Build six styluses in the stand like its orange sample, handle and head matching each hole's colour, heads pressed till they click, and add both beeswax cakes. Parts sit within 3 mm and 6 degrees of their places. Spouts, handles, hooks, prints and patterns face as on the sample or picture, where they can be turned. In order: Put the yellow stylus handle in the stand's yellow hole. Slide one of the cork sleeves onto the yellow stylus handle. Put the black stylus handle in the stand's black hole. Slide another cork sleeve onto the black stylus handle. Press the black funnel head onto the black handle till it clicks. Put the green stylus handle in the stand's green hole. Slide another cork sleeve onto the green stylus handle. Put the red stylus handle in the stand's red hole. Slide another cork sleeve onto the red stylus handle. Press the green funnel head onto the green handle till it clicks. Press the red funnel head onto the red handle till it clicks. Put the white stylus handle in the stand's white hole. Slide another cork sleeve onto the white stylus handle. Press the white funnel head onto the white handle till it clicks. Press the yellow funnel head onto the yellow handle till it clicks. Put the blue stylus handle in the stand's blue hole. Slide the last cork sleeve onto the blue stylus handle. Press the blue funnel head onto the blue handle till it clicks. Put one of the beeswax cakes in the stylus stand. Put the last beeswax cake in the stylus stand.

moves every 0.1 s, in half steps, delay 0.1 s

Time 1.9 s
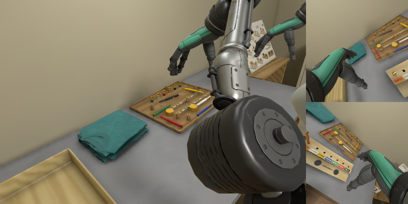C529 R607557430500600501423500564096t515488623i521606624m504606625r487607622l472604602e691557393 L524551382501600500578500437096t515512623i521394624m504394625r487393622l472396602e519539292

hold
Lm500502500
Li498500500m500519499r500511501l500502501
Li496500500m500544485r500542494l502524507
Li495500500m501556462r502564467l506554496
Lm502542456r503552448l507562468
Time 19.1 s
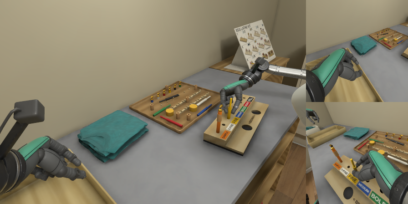C529 R565603413478569431405500530003t516534624i516559625m507545563r490543556l478542550e678586414 L453575322549582530551500414011t515472625i515435625m506456574r490460566l478461560e500576244

R505494512t500498500i499503500
R506488523502498501500t500494500i499506500m500500502r500499501l500499501
R494488527507492498500i499506500m500501504r500500503l501497503 L500498500
R478490525514486496500t500495500i500505500m500499506r500499504l500499504
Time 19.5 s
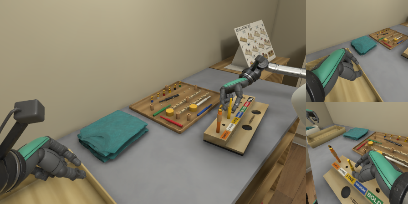C529 R566601417479570432404500529009t516530624i515563625m507545564r490542557l478541551e677586415 L453574322549582530551500414011t515472625i515435625m506456574r490460566l478461560e500576244

R461496517523482494500m500497506r500497505l501498504
R453498509527478494500m500498505r500498506l501499505
R450500506528476496500m499500505l501499504e429492526
R450500506528476498500r500501503l500500503
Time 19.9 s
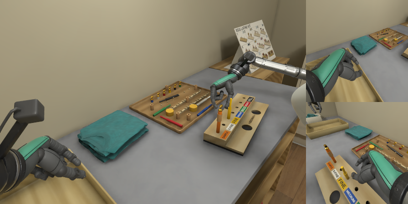C529 R558601420492581442401500514013t516527624i515567625m507543571r490540563l479539557e665587421 L453575322549582530551500414011t515472625i515435625m506456574r490460566l478461560e500576244

R453500504530476499500m500500502r500500502
R453502504530476499500t499499500m500500501l500500501
R453502504529476501500m500500501
R453502504529476502500
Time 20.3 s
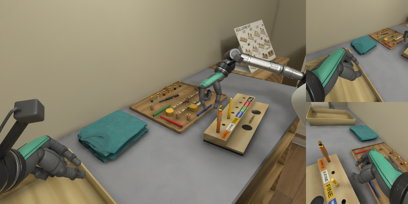C529 R547602423502592460400500496014t515527624i515567625m506543574r490540566l478539559e649585425 L453574322549582530551500414011t515472625i515435625m506456574r490460566l478461560e500576244

R453502504528476504500
R453502504527476506500
R453502504529476507500
R455500505529476509500
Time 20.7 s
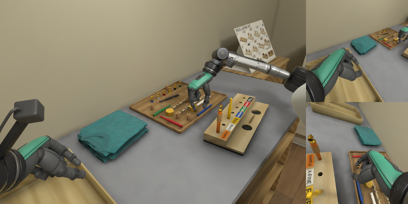C529 R537603425505598480403500478014t515526624i515567625m506543574r490540566l478539559e637583426 L453574322549582530551500414011t515472625i515435625m506456574r490460566l478461560e500576244

R461500505525480508500
R468504503519482508500e474490496
R479514502513488506500
R489520501507494504500
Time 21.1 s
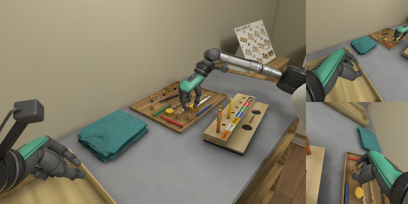C529 R529604426501600497407500463014t515526624i515567625m506543574r490540566l478539559e628581425 L453575322549582530551500414011t515472625i515435625m506456574r490460566l478461560e500576244

R498514499504498501500
hold
hold
R502512501
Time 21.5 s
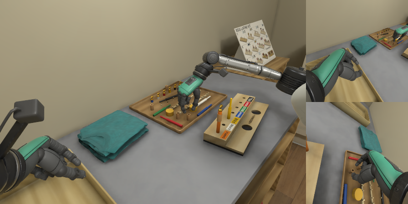C529 R528606426500600500408500462014t515526624i515567625m506543574r490540566l478539559e628582425 L453574322549582530551500414011t515472625i515435625m506456574r490460566l478461560e500576244

R501526502
R501530502
R500526500499500502500
R501520498
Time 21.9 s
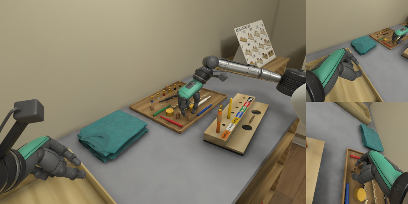C529 R528611427500600500408500462014t515526624i515567625m506543574r490540566l478539559e628584425 L453575322549582530551500414011t515472625i515435625m506456574r490460566l478461560e500576244

R501516498
R500508500
hold
hold
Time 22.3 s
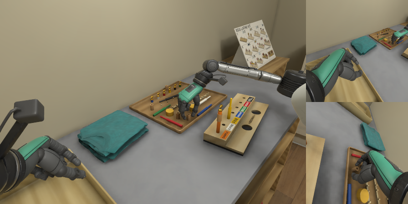C529 R528614427499600500408499462014t515526624i515567625m506543574r490540566l478539559e629586425 L453574322549582530551500414011t515472625i515435625m506456574r490460566l478461560e500576244

hold
Rt500504500i499496500
hold
Ri500496500
Rt500503500i500495500
Rt500503500
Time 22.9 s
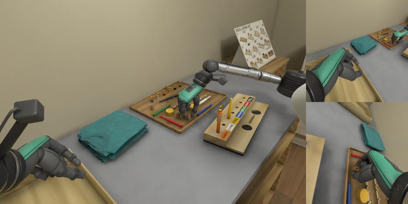C529 R528614427499600500408499462009t515530624i515564625m506543574r490540566l478539559e629586425 L453574322549582530551500414011t515472625i515435625m506456574r490460566l478461560e500576244

Ri500495500
Rt500503500i501495500
Rt500503500i501495500
Ri501496498
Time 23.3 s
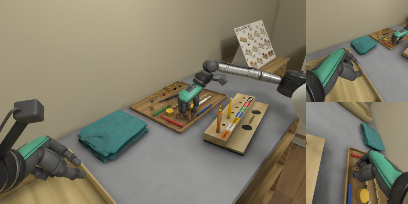C529 R528614427499600500408499462005t515532624i516560626m506543574r490540566l478539559e629586425 L453574322549582530551500414011t515472625i515435625m506456574r490460566l478461560e500576244

Rt501509497i501492496m500500497r500500498l501501498
Rt502513495i502488495r500500497
Rm500500497l501501497
R502492501m500500497r500500497
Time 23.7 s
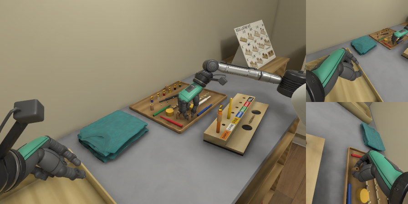C529 R528614427499600500408499462003t515533624i516558625m506544572r490540564l479539558e629586425 L453575322549582530551500414011t515472625i515435625m506456574r490460566l478461560e500576244

R502480501t501512497m500500497r500500497l500500498
R507468496500498500500m500500497l500500498
R517458491m500500497r500500497l500500498
R538448485500494500500
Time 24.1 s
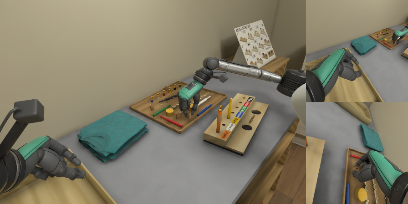C529 R529610426500600500408500461003t515533624i516558625m506544569r490540561l479540555e630584425 L453575322549582530551500414011t515472625i515435625m506456574r490460566l478461560e500576244

R559442478500492500500t502512496m500500497r500501497l500501498e543480503
R573436472500490500500e552478501
R580432470498488499500m500500497r500501498l500501498e552482499
R583430469499488498500e551484497
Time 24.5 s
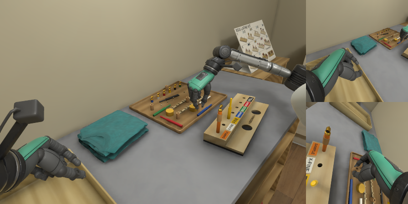C529 R542597421499600500410499455003t515534624i516558625m506544565r490541558l478541552e641580425 L453574322550582530551500414011t515472625i515435625m506456574r490460566l478461560e500576244

R581432468501490498500e545484495
R576434469500490500500m500501498r500501499l500501499
R569442473498490499500
R552464480499492498500
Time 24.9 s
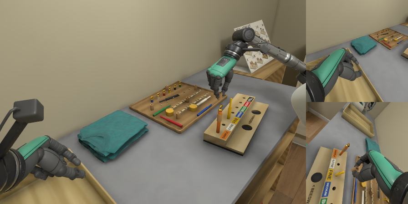C529 R557584415499600501414499449003t515534624i516558625m506544564r490541557l478541551e649578424 L453574322549582530551500414011t515472625i515435625m506456574r490460566l478461560e500576244

R528492490r499501499
R512508495
hold
hold
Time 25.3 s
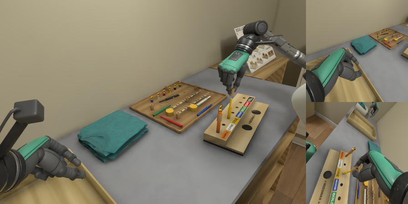C529 R565581412500600500415500447003t515534624i516558625m506545562r490543556l478542551e653578424 L453575322550582530551500414011t515472625i515435625m506456574r490460566l478461560e500576244

R501500498
hold
R500502500499498502500
R502504501499498504500
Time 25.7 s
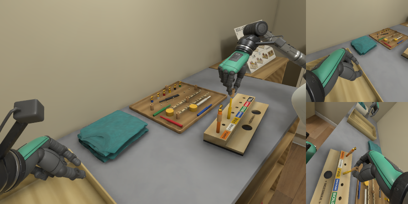C529 R565581412500600500416500446003t515534624i516558625m506545562r490543556l478542551e653578424 L453574322549582530551500414011t515472625i515435625m506456574r490460566l478461560e500576244

R502506501499500504500
R502508501
R500508500
R500506500
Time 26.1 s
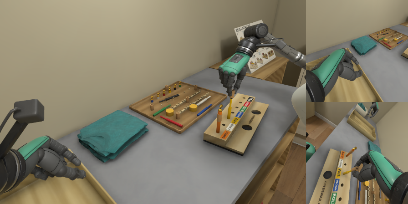C529 R565583412498600499416498446003t515534624i516558625m506545562r490543556l478542551e655579423 L453574322549582530551500414011t515472625i515435625m506456574r490460566l478461560e500576244

R501506498
R501506498
R500504500
hold
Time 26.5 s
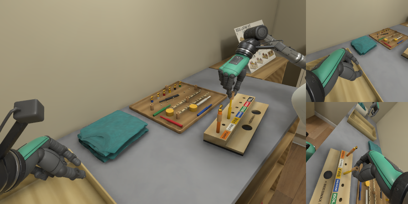C529 R565584412498600499416498446003t515534624i516558625m506545562r490543556l478542551e655579423 L453574322549582530551500414011t515472625i515435625m506456574r490460566l478461560e500576244

hold
Rt503512496
hold
R501502498t504519493i503481492m500500501r500500501l501499501
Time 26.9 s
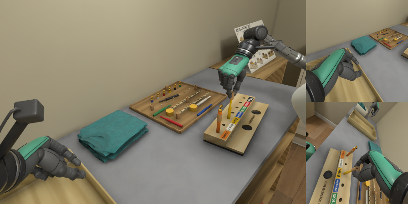C529 R565584412498600499416498446003t516534624i516558625m506545562r490543556l478542551e655579423 L453574322549582530551500414011t515472625i515435625m506456574r490460566l478461560e500576244

R501504498t504527488i505473487
R500508500t504528488i505472487
R500512500i505472486r500501499
R502516501t503527488l500501499
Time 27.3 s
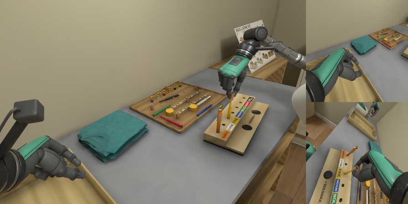C529 R564585412498600499416498446002t516535623i516558625m506545563r490543557l478541552e656580423 L453574322549582530551500414011t515472625i515435625m506456574r490460566l478461560e500576244

R501520502
R499524502
R500528500
R500528500
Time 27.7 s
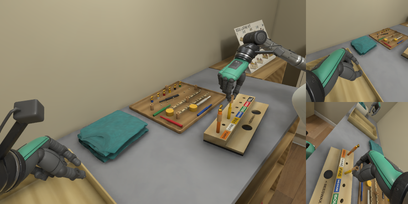C529 R564589412498600499416498446002t516535623i516558625m506545563r490543556l478542551e657581423 L453574322549582530551500414011t515472625i515435625m506456574r490460566l478461560e500576244

R502526501
R502524501
R500520500
R500516500
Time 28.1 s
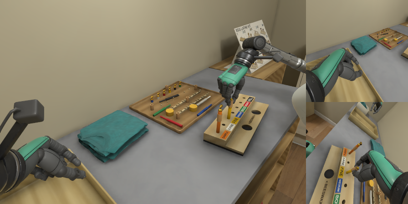C529 R564593412498600499416498446002t516535623i516558625m506545563r490543556l478542551e659582423 L453574322549582530551500414011t515472625i515435625m506456574r490460566l478461560e500576244

R502514501
hold
hold
R499510502
hold
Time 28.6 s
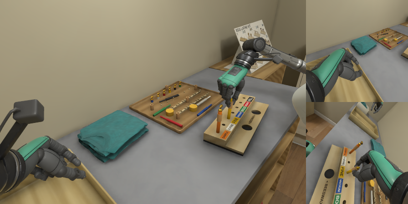C529 R565594412497600499416498446002t516535623i516558625m506545563r490543556l478542551e659582423 L453574322549582530551500414011t515472625i515435625m506456574r490460566l478461560e500576244

hold
Rt501514495i502485494
R502506501t500501500i500499500
Rt500499500i500501500
R499502502t500499500i500501500
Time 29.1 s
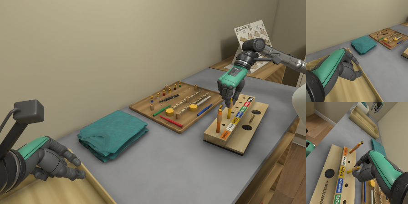C529 R565595412498600499416498446004t516533624i516560626m506545563r490543556l478542551e659583423 L453575322549582530551500414011t515472625i515435625m506456574r490460566l478461560e500576244

R500498500t500498500i500502500
R501494498t500498500i500502500
R500484500t500494500i500506500m500498503r500498504l500498503
R499476504502504501500t500495501i499505500m500500504r500499503l500499503
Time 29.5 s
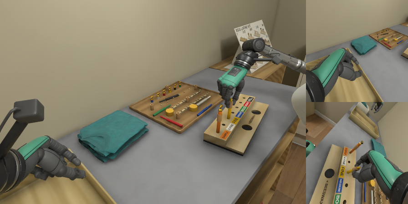C529 R564593412498600499416498446008t516530624i516563625m506545564r490543556l478542551e659582423 L453574322549582530551500414011t515472625i515435625m506456574r490460566l478461560e500576244

R490478512504512501500m500499506r500498507l501497504e496486501
R480486523505520504500r500500504l501499505
R474498532509528505500m500500502r500500504l500500503
R470508537511534504500m500500502r500500502l500500503
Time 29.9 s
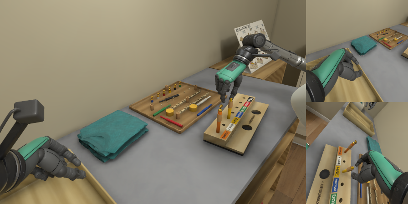C529 R561591417496600504409498458014t515527625i515567626m506544569r490541563l478540557e657580423 L453574322549582530551500414011t515472625i515435625m506456574r490460566l478461560e500576244

R469512539511536504500m500500502r500500502
R467512538511536504500
R465512538512536502500m500500502r500500502l501500501
R465512538512536502500m500500502r500499501l501500501
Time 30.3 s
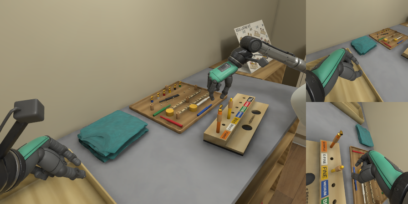C529 R555593425496599512402499481014t515527625i515567626m507543571r490541564l478539558e656580423 L453574322549582530551500414011t515472625i515435625m506456574r490460566l478461560e500576244

R465512538514536502500m500500502r500499501
R467512538515536500500m500500502l500500501
R465512538513536498500
R465512539513536498500
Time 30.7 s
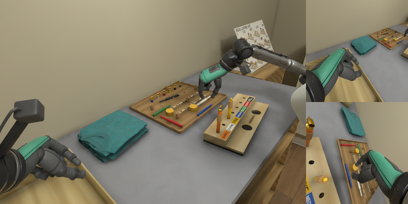C529 R546596435502597522401499511014t515527625i515567626m507543574r490540566l479539559e648579425 L453574322549582530551500414011t515472625i515435625m506456574r490460566l478461560e500576244

R465512539513536498500e458484502
R465512539513536498500e454486500
R465512539512536495500e448488499
R465514539512536495500
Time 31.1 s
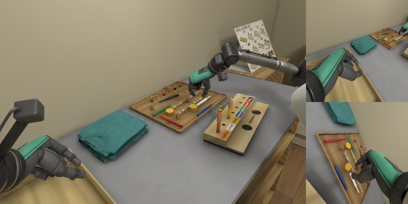C529 R539598444511595529407500537014t515527625i515567626m507543574r490540566l479539560e637577425 L453574322549582530551500414011t515472625i515435625m506456574r490460566l478461560e500576244

R463512539512536495500
R465514539511536493500
R465512539511536491500
R465512539511534493500
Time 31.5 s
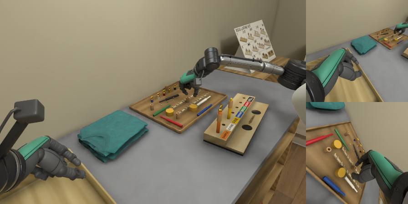C529 R533601452522592531418500558014t515527625i515567626m507543574r490540566l479539560e627575424 L453575322549582530551500414011t515472625i515435625m506456574r490460566l478461560e500576244

R468512536509530492500
R472510531508526494500
R478508523506520495500
R486508517503514497500
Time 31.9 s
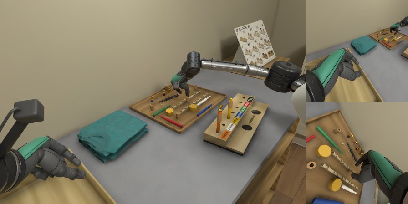C529 R526603459533589530433500574014t515527625i515567626m507543574r490540566l479539560e612574419 L453574322549582530551500414011t515472625i515435625m506456574r490460566l478461560e500576244

R493506508
R499502502502502499500
hold
hold
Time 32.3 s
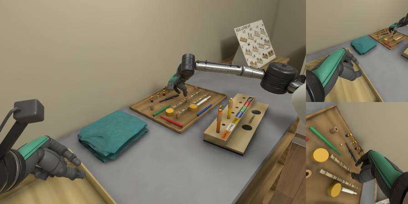C529 R525604461536588529437500577014t515527625i515567626m507543574r490540566l479539560e607574417 L453574322549582530551500414011t515472625i515435625m506456574r490460566l478461560e500576244

hold
R500500500 B503503498
B509508494
B516513489
B522518485
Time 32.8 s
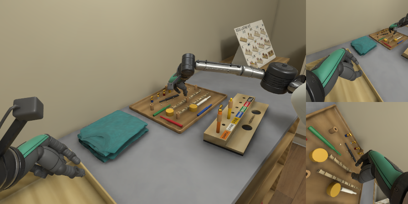C529 R525603461536588529437500578014t515527625i515567626m507543574r490540566l479539560e604574417 L451574324549582529550501413011t515472625i515435625m506456574r490460566l478461560e494576246

B527522483
B529524481
B530524480
B531524479
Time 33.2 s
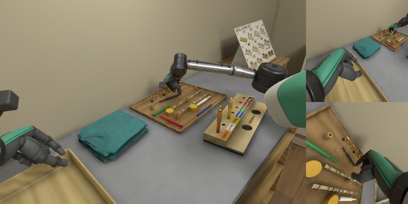C529 R519604466538588528441500581014t515527625i515567626m507543574r490540566l479539560e598574418 L438575332551582527546500411011t515472625i515435625m506456574r490460566l478461560e481576251

B529524480
B526522482
B521518486
B516513490
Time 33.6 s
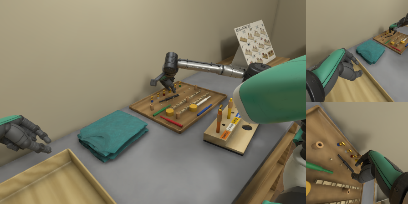C529 R513604473540588525446500584014t515527625i515567626m507543574r490540566l479539560e589574420 L425575344553582523540500409011t515472625i515435625m506456574r490460566l478461560e463576260

B510507494
hold
hold
hold
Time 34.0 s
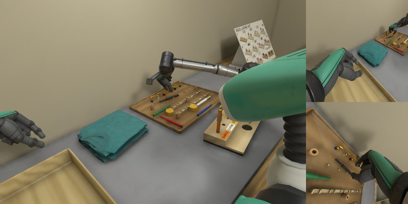C529 R511604475540588524448500585014t515527625i515567626m507543574r490540566l479539560e586574421 L420575348553582522539500408011t515472625i515435625m506456574r490460566l478461560e456576264

hold
hold
hold
hold
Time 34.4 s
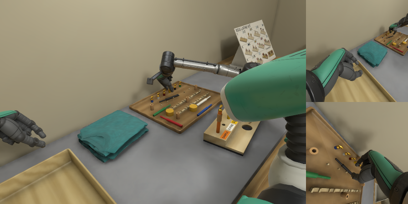C529 R511604475540588524448500585014t515527625i515567626m507543574r490540566l479539560e586574421 L420575348553582523539500408011t515472625i515435625m506456574r490460566l478461560e456576264

hold
R502508502
R503518507
R503522505
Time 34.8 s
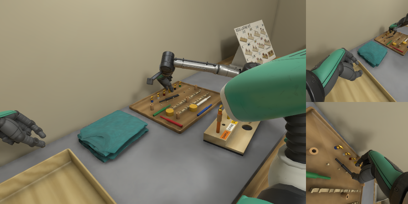C529 R511605475540588524448500585014t515527625i515567626m507543574r490540566l479539560e586575421 L420574348553582523539500408011t515472625i515435625m506456574r490460566l478461560e456576264

R502520500
hold
R500502500
hold
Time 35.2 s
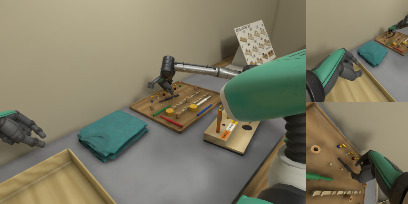C529 R512608476540588524448500585014t515527625i515567626m507543574r490540566l479539560e587577422 L420574348553582523539500408011t515472625i515435625m506456574r490460566l478461560e456576264

hold
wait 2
R500512498
R500524498
R502530500
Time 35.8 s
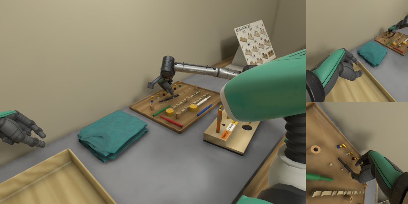C529 R512610476540588524448500585014t515527625i515567626m507543574r490540566l479539560e587578422 L420574348553582523539500408011t515472625i515435625m506456574r490460566l478461560e456576264

R502526500
R502520498
R502514498
R500508500
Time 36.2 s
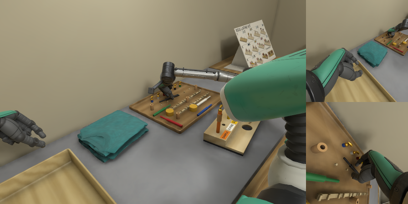C529 R512615476540588524448500585014t515527625i515567626m507543574r490540566l479539560e588580422 L420575348553582522539500408011t515472625i515435625m506456574r490460566l478461560e456576264

hold
hold
hold
Rt500506500i500495500
hold
